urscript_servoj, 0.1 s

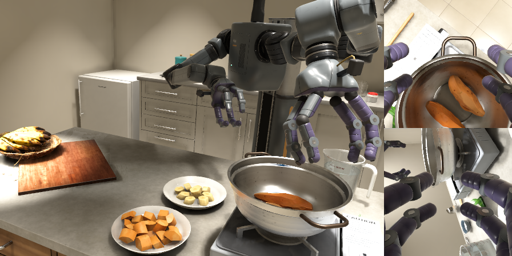R joints 58 -1 -77 93 -131 33 9, 392 470 252, 14 93 -34, -5 -34 -94, 32, tips 22 -26 176, 22 25 176, -22 25 175, -22 -25 175. L joints 59 99 -51 62 -110 80 -44, 431 930 306, 7 47 -88, 99 -14 0, 95, tips 22 57 176, 22 -57 176, -22 -57 176, -22 57 175. Torso joints 648. Camera 886 1346 516, -36 -89 -30, -93 36 5
servoj([1.0092, -0.0176, -1.3500, 1.6234, -2.2833, 0.5808, 0.1516]) # right
rq_move(201) # right
set_thumb([0.022, -0.026, 0.176]) # right
set_index([0.022, 0.025, 0.176]) # right
set_middle([-0.022, 0.025, 0.175]) # right
set_ring([-0.022, -0.025, 0.175]) # right
servoj([1.0284, 1.7322, -0.8852, 1.0749, -1.9162, 1.3939, -0.7677]) # left
rq_move(95) # left
set_thumb([0.022, 0.057, 0.176]) # left
set_index([0.022, -0.057, 0.176]) # left
set_middle([-0.022, -0.057, 0.176]) # left
set_ring([-0.022, 0.057, 0.175]) # left
set_torso([0.648])

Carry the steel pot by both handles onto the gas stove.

halt
